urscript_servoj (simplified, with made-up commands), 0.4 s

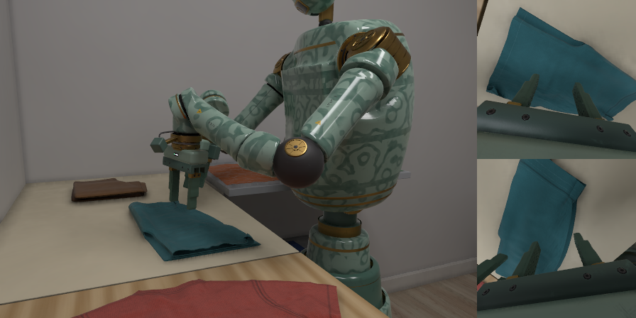R joints 47 9 -57 109 150 145 44, 430 -12 890, 26 4 -97, -57 -80 -18, 60. L joints 52 24 -50 103 101 -140 -42, 475 130 887, 8 -1 -100, 48 -87 5, 60. Torso joints 323. Base. Camera 551 967 1125, -24 -96 -17, -97 24 0
right: servoj([0.8196, 0.1508, -0.9999, 1.9066, 2.6237, 2.5356, 0.7738])
right: rq_move(115)
left: servoj([0.9065, 0.4167, -0.8692, 1.7961, 1.7635, -2.4355, -0.7401])
left: rq_move(115)
set_torso([0.323])
set_base([0.000, 0.000, 0.0000])

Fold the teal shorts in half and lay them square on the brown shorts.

right: servoj([0.8330, 0.0866, -1.0752, 1.8548, 2.6459, 2.4941, 0.5860])
left: servoj([0.9369, 0.2418, -0.8012, 1.5105, 1.6445, -2.4226, -1.1407])
left: rq_move(106)
